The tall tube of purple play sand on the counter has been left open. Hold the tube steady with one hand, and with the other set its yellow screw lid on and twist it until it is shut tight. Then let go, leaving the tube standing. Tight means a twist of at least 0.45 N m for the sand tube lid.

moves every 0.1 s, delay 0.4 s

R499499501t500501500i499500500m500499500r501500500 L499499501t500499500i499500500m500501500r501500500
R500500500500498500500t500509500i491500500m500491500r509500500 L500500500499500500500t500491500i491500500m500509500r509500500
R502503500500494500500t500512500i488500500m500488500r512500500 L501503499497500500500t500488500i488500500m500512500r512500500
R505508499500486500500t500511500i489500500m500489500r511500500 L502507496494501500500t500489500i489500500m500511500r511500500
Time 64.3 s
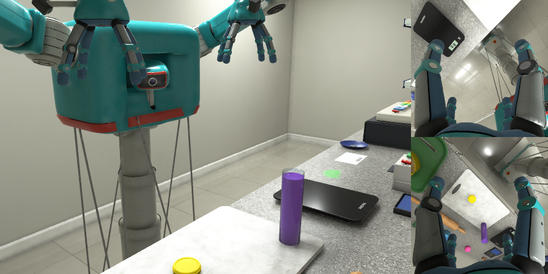C514 R460506388500600500564500577126t500427623i572500623m500572623r428500623e389466391 L522504457499600500436500423126t500573623i573500623m500427623r427500623e548459524

R508513499500477500500t500508499i490500499m500490499r510500499 L504512493490501500500t500492500i495500500m500505500r505500500
R512519497500469500500t500506500i489500500m500489500r511500500 L507519490486501499500t500496502i490500502m500510502r510500502
R516525496500464500500t500505500i489500500m500489500r511500500 L509526488482501499500t500503500i497500500m500503500r503500500
R519531496500460499500t500505500i488500500m500488500r512500500 L511532485478501499500t500502499i498500499m500502499r502500499
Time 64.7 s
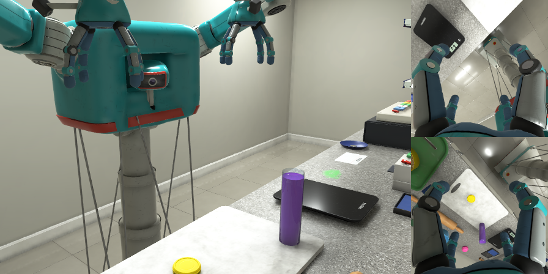C514 R461508388500600500559500581112t500437624i563500624m500563624r437500624e389467391 L523505457499600497436498423112t500563623i563500624m500437624r437500624e549460525

R521536495500458499500t500507500i496500500m500496500r504500500 L513535482474501499500t500499499
R521538495500458500500t500508500i496500500m500496500r504500500 L513537480473502500500i497500500m500503500r503500500
R521540495500458500500t500509500i497500500m500497500r503500500e522518495 L512539480472502500500t500485500i479500499m500521499r521500499
R521540495499458499500t500501500i492500499m500492499r508500499 L512539479472502499500t500498500i501500500m500499500r499500500
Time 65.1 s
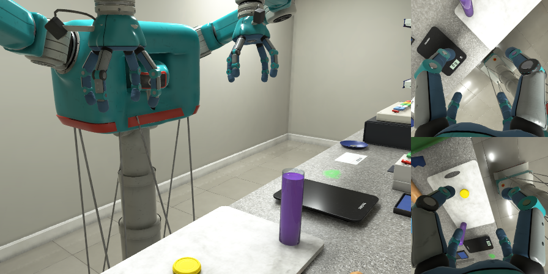C514 R467518386500600500515500599092t500445623i551500623m500551623r449500623e394471389 L526515451500597475435481427102t500560624i556500624m500444624r444500624e555465530

R521540495499458499500t500510499i477500496m500477496r523500496 L512539479472502499500
R519541495500458500500t500501500i499500500m500499500r501500500 L511539479472502499500
R518541495500458499500t500501500i506500501m500506501r494500501 L511539479472502499500
R516539496500460499500t500498500 L510537479473502498500
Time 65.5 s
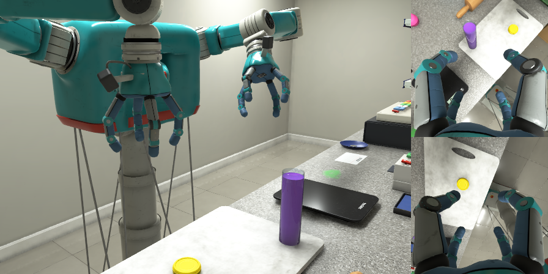C514 R477535384500600501454499589077t500454623i545500623m500545623r455500623e403479386 L532532441500579439433454441085t500552624i547500624m500453624r453500624e564480538

R513535497500462499500i506500500m500506500r494500500 L507533481476502498500e474592514
R510532498499464499500 L506529483479502498500e458594513
R507530498499464500500 L508528485481501499500e451579507
R506527499500465500500 L507527486482500499500e455555499
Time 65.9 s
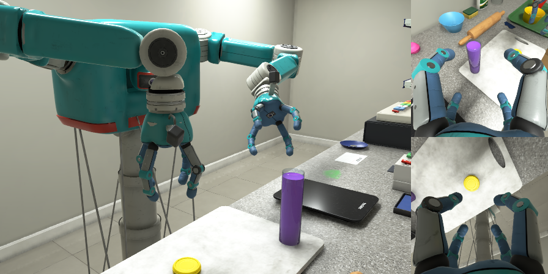C514 R486554382500600501411499545070t500457623i540500623m500540623r460500623e413489385 L537549431499548412432436466099t500556623i556500623m500444623r444500623e566507544

R504522499500470499500 L504521488485500499500e467532494
R502517500500476499500 L501515491488500499500
R499511501500484500500 L500509494492500500500
R499505501500491500500 L499504497496500500500
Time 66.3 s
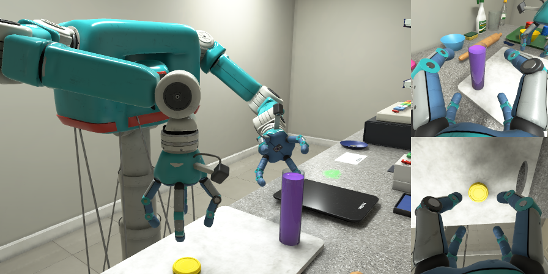C514 R490568380499600500400499493073t500456623i544500623m500544623r456500623e419497386 L540561423497520402430430488100t500556623i557500623m500443623r443500623e551544548

L499501499
hold
hold
L499498501
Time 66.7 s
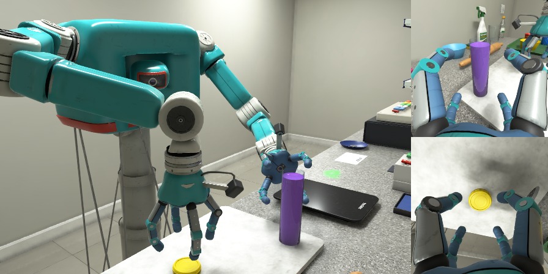C514 R491575380500600500407500462074t500456623i544500623m500544623r456500623e421502387 L541567420497504400429429499100t500556623i557500623m500443623r443500623e540553545

hold
L499498501
R499497501 L499497501
hold
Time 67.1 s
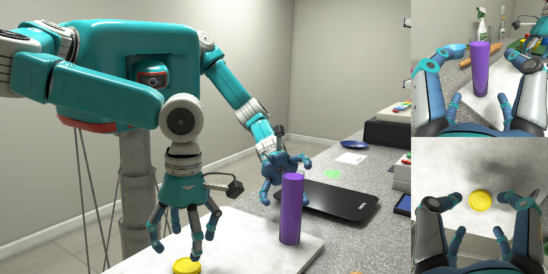C514 R491575380500600501408500461074t500456623i544500623m500544623r456500623e422502387 L541567419497504400429429499100t500556623i557500623m500443623r443500623e539554544

hold
hold
R501503499t500505500i495500500m500495500r505500500 L499502496t500496500i495500500m500505500r505500500
R502508499 L499506491
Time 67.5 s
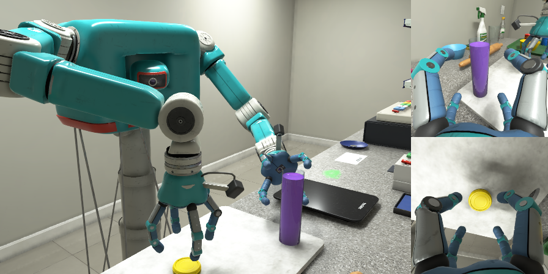C514 R491575380500600501408500461074t500456623i544500623m500544623r456500623e421502387 L541567420497504400429429499100t500556623i557500623m500443623r443500623e539554544

R501514499t500505500i495500500m500495500r505500500 L498509483t500496500
R500517499t500505500i495500500m500495500r505500500 L498510478i497500500m500503500r503500500e494488472
R500518500t500505500i495500500m500495500r505500500 L498507477t500498500
R500516501t500505500i495500500m500495500r505500500 L500503480499500500500t500499500i495500500m500505500r505500500
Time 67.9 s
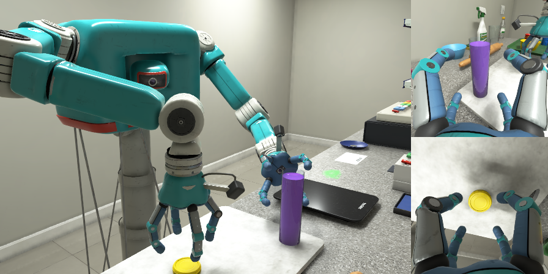C514 R491576380500600500408500461070t500459623i542500623m500542623r458500623e422502387 L541568418497504400429429499096t500555623i555500623m500445623r445500623e539554544

R499510500t500505500i495500500m500495500r505500500 L499501486t500490500i482500499m500518499r518500499
R499505500t500505500i495500500m500495500r505500500 L499499492t500498500i496500500m500504500r504500500
Rt500505500i495500500m500495500r505500500 L499498497t500501500i504500500m500496500r496500500
Rt500505500i495500500m500495500r505500500
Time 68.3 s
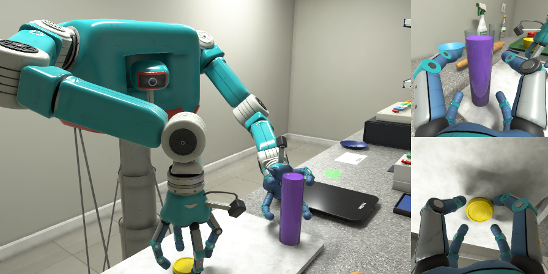C514 R492584379500600501408500461058t500465623i536500623m500536623r464500623e424506388 L541572409497504400429429499089t500551623i551500623m500449623r449500623e536549533

Rt500505500i495500500m500495500r505500500
Rt500499500i495500500m500500499r500500499
R499498501500499500500t500507498i491500497m500490497r509500497 Lt500496500i496500500m500504500r504500500
R500496501500498500500t500517493i477500490m500476490r524500490 Lt500488500i488500500m500512500r512500500
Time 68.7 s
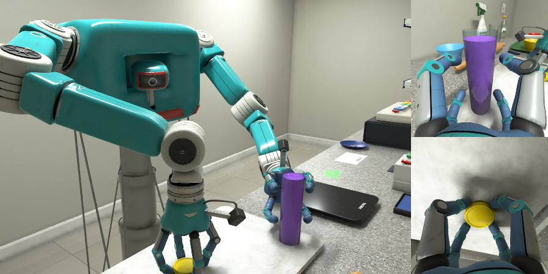C514 R492587379500600501408500461047t500470623i531500623m500531623r469500623e424508389 L541572406497503400429429500082t500549624i546500623m500454623r454500623e534546527

R500492501499496500500t500527487i466500481m500464481r536500481
R500486501499492500500t500527486i465500479m500463479r537500479 Lt500489500i488500500m500512500r512500500
R500480501500488500500 Lt500488500i488500500m500512500r512500500
R501473501500484500500 Lt500494499i492500499m500508499r508500499
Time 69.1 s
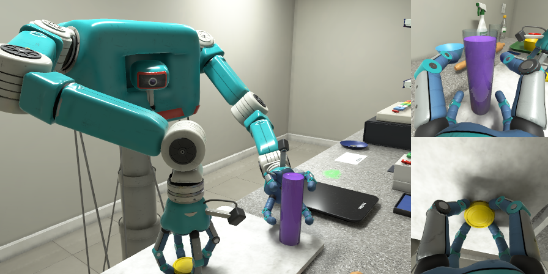C514 R492586379500600501408500460045t500472623i528500623m500530623r470500623e424508389 L541572406497503400429429500083t500548624i548500623m500452623r452500623e534546527

R503467502500480500500 Lt500485495i479500493m500521493r521500493
R507460504500475500500 Lt500476489i465500483m500533484r534500484
R510456505500472500500 Lt500474488i463500481m500535482r536500482
R516453508500469500500 Li464500482m500534483
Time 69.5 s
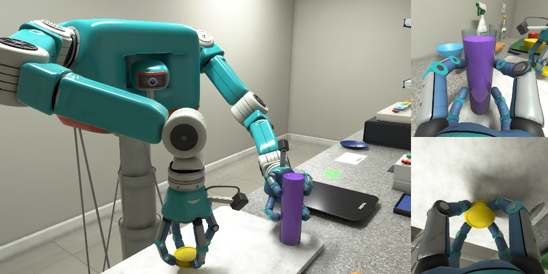C514 R492580379500600500415500448042t500473623i527500622m500529622r472500622e424506388 L541572406497503400429429500057t500535624i536500624m500465624r464500624e534546527

R521454511500467500500 L499498500i465500483
R527459514500467500500 L499496500
R532463516500467500500 L498494501t500477490e505497501
R538469518500467500500 L496491502
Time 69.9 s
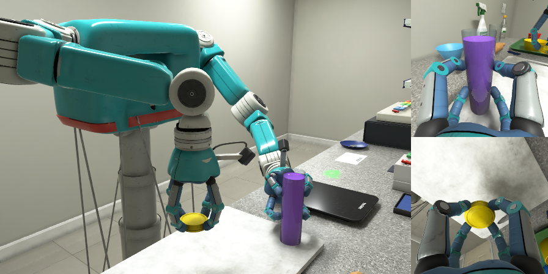C514 R496563381500600500441500419042t500473623i527500622m500529622r472500622e424498387 L541572406497503400429429500051t500533622i533500622m500468622r466500623e534546527

R541476520500467500500 L494490503
R541484521500468500500 L494497504500500500500
R540489521500470500500 L495503503
R536495518499473500500 L496505501
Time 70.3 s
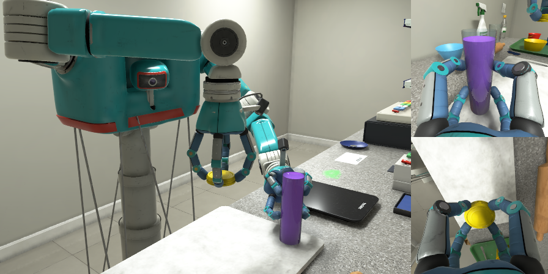C514 R509546387500600500487500401042t500473623i527500622m500529622r472500622e434490391 L540571406497503400429429500051t500532622i533500622m500468622r466500623e535546527

R530498515499477499500 L498503501
R524500513500482499500
R518501510500486500500 L499499501
R512501507499490500500
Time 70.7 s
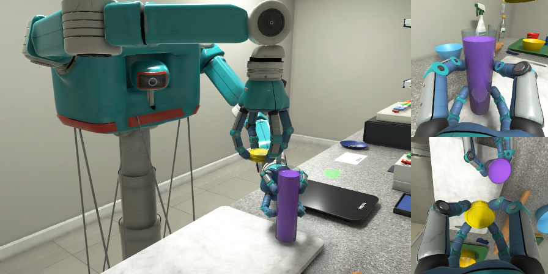C514 R526540396499600501533501405042t500473623i527500622m500529622r472500622e452488401 L539572407497504400429429500051t500533622i533500622m500468622r466500623e535547529

R507500504499494499500
R503499502
hold
R499498501500500500500
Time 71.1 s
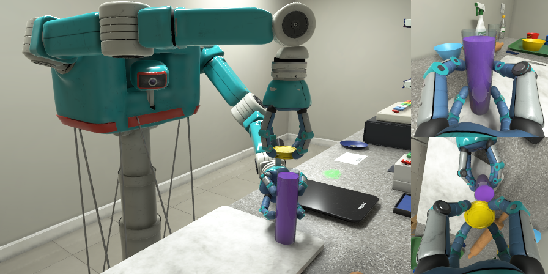C514 R536541401499600500555501417042t500473623i527500622m500529622r472500622e464489412 L538572407497503400429429500051t500532622i533500622m500468622r466500623e535547529

hold
R499499501t500524488i468500482m499466482r533500482
R500502504t500521489i471500485m499470485r530500485
R501506507t500519492i474500488m499473488r527500488
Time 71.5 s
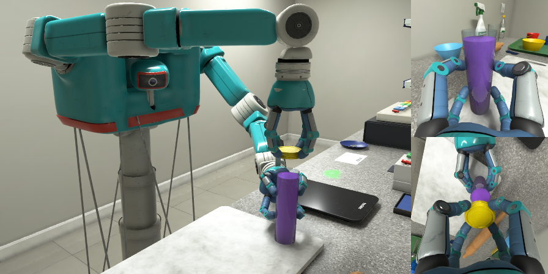C514 R538541402500600500558500419042t500473623i527500622m500529622r472500622e466490415 L538572407497503400429429500051t500532622i533500622m500468622r466500623e535547529

R502510507t500517492i476500489m499475489r525500489
R501512506t500516493i478500490m499476490r523500490
R500512504i479500491m499478491r522500491
R500510502t500515494i480500492m499478492
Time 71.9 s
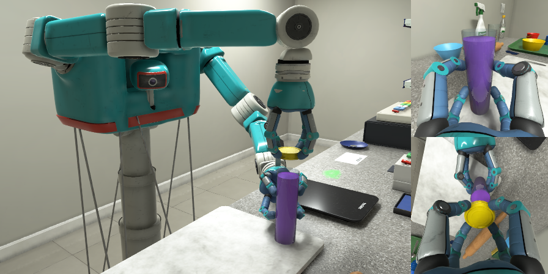C514 R538542403500600500558500419042t500473623i527500622m500529622r472500622e466490415 L538572407497503400429429500051t500532622i533500622m500468622r466500623e535547529

R499508501m499479492r521500492
R499507501i481500492m499479492
R499506501t500514494m499479492r520500492
R499507500500502500500m499480492
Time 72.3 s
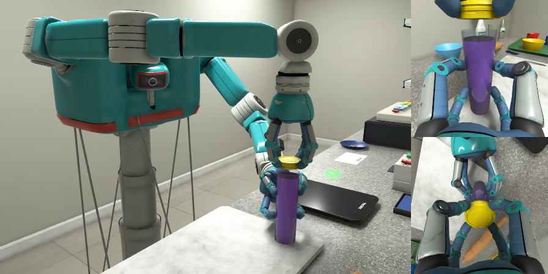C514 R539548405500600500558500419042t500473623i527500622m500529623r471500623e467493416 L538572407497503400429429500051t500532622i533500622m500468622r466500623e535547529

R500504500500513500500m499480492
R499501501500527500500t500514495m499480493
R499501500501541500500m499480493
R500501500501550500500m499480493
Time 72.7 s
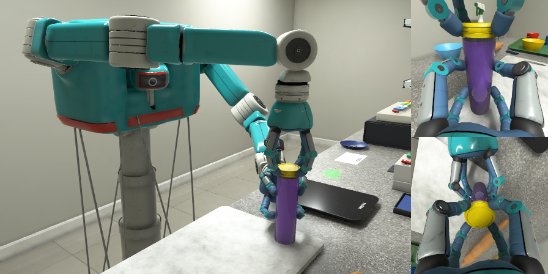C514 R539551405500600500558500419043t500473623i528500623m500529623r471500623e467495416 L538572407497503400429429500051t500533622i533500622m500468622r466500623e535547529

R500501500500553500500m499480493r519500493
R499501500500554500500i482500493m499480493
R499501500500554500500m499480493
R499501499500555500500m498480493
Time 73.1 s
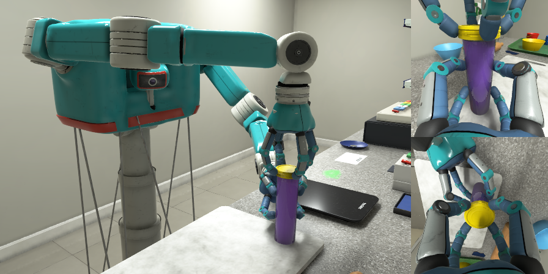C514 R539552405500600500516500401043t500473623i528500623m500529623r471500623e467495416 L538572407497503400429429500051t500532622i533500622m500468622r466500623e535547529

R499501500500555500500m498480493
R499501499500554500500m498480493
R499501499500554500500m498480493
R498500500500554500500m498480493
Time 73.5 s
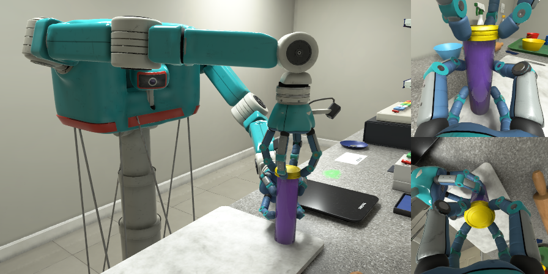C514 R539552404500600500441500419043t500473623i528500623m500529623r471500623e467495417 L538572407497503400429429500051t500532622i533500622m500468622r466500623e535547529

R498500500500554500500m498480493
R498500500500555500500m498480493
R498500500500555500500m498480493
R498500500500554500500m498480493
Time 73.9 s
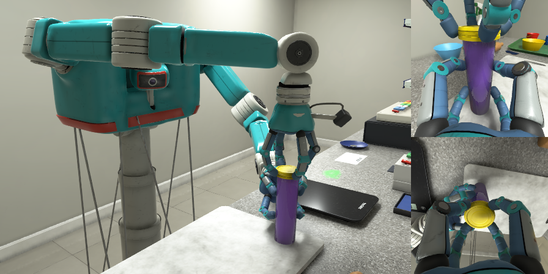C514 R539552404500600500401500486043t500473623i528500623m500529623r471500623e468495417 L538572407497503400430429500051t500532622i533500622m500468622r466500623e535547529

R498500500500554500500m498480493
R498500500500554500500m498480493
R498500501500555500500m498480493 Lr536500481
R498500501500553500500m498480493
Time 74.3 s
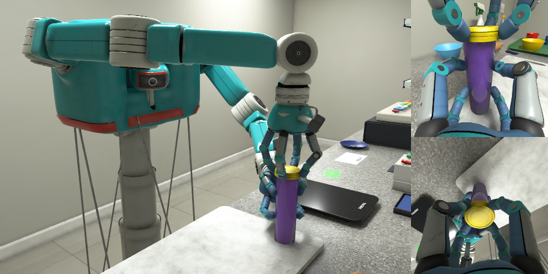C514 R539552404500600500421500561043t500473623i528500623m500529623r471500623e467495416 L538572407497503400429429500051t500533622i533500622m500468622r466500623e535547529

R499500501500543500500m498480493
R499500500500529500500m498480492
R500500500500517500500t500513495m498479492r521500492 Lt500478491r535500482
Rm498479492
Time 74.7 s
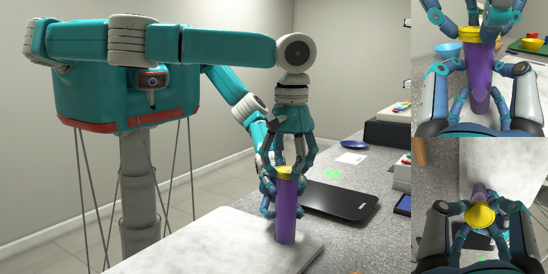C514 R538552404501600500488500599043t500472623i528500623m500529623r471500623e466494415 L538572407496503400429429500051t500532622i533500622m500468623r466500622e535547529

Rm498479491
Rm498479491
Rt500510496i486500495m498484494r516500494 L500500500t500483494i473500489m500527488r528500489
R499499500500497500500t500504499i495500499m499494499r506500499 Lt500494498i490500497m500510497r510500497
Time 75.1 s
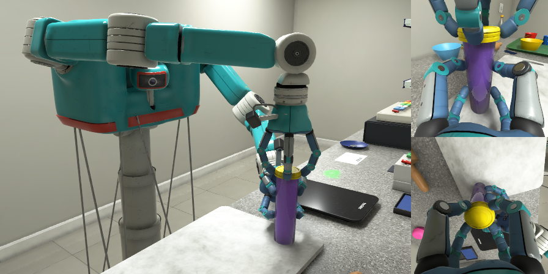C514 R538552404500600500522500597043t500473623i527500622m500530623r471500623e466494415 L538572407495504400430429501051t500532622i533500622m500467623r466500622e536546529

R499499500500492500500t500499500i501500500m500501500r499500500 Lt500501500i501500500m500499500r499500500
R500499500501494500500t500498500i502500500m500502500r498500500 Lt500502500i502500500m500498500r498500500
R500497501t500497500i503500500m500503500r497500500 Lt500502500i503500500m500496500r497500500
R499494501500500500500t500497500i504500500m500504500r496500500 Lt500503500i504500500m500495500r496500500
R499489501t500487500i512500500m500511500r488500500 Lt500512501i513500500m500485500r486500501
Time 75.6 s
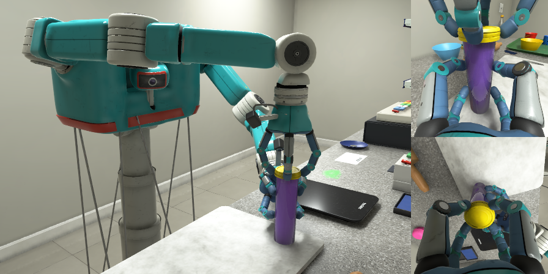C514 R538552404500600500520500598044t500472623i528500623m500530623r471500623e466494415 L538572407495504400430429501052t500533622i533500622m500467623r466500622e536546529

R497479499t500484500i515500500m500514500r485500500 L499498505t500524500i521500500m500479500r477500501
R495468498t500487500r489500500 L499498513t500521501i520500501m500480500
R489462496i508500500 L500496525t500512500i513500500r488500500
R485460493 L500494536
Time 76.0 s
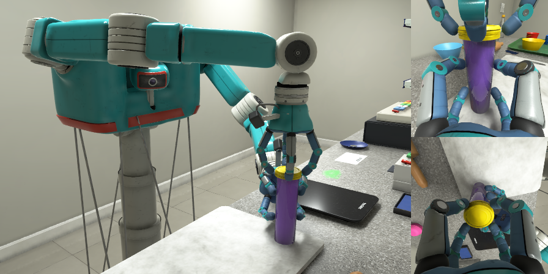C514 R538552404500600500515500599051t500469623i531500623m500533623r467500623e466494415 L538573407497503400429429500059t500536622i537500623m500464623r463500622e535547529

R481465491m500501500 L500489543
R479473491 L500485544
R483482492 L501486535
R489489495 L500489521
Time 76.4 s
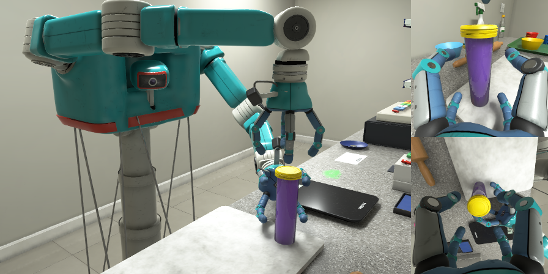C514 R536540403500600500515500599078t500454623i545500623m500546623r454500623e464487412 L538572412497504400429429500102t500559623i557500624m500443624r442500623e536551535

R495495498 L499493509
L499497503
R499499501
hold
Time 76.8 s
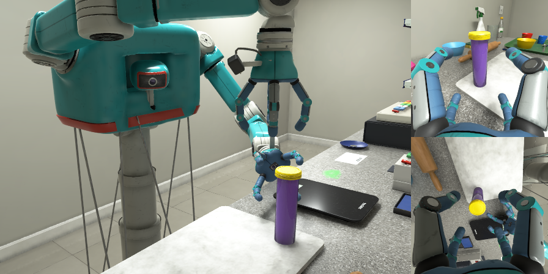C514 R528528399501600500515500599080t500453623i546500623m500547623r454500623e456481406 L539568430497504400429429499104t500559623i559500623m500441623r441500623e538558555

hold
hold
hold
hold
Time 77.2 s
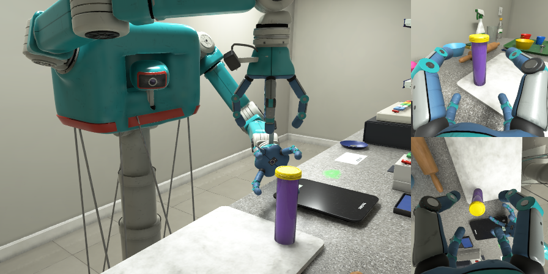C514 R527527398500600500515500599080t500453623i546500623m500547623r454500623e455480405 L539566432497503400429429500104t500559623i559500623m500441623r441500623e539559557

hold
hold
hold
hold
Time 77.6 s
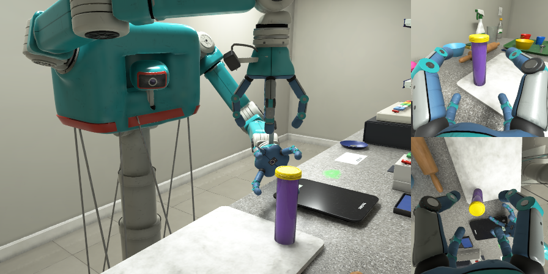C514 R527527398500600500515500599080t500453623i546500623m500547623r454500623e455480405 L539566432497503400429429500104t500559623i559500623m500441623r441500623e539559557

hold
hold
hold
hold
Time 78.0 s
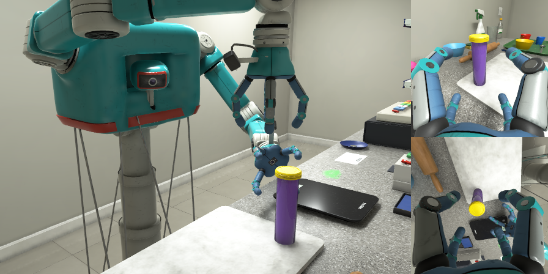C514 R527527398500600500515500599080t500453623i546500623m500547623r454500623e455480405 L539566432497503400429429500104t500559623i559500623m500441623r441500623e539559557

done
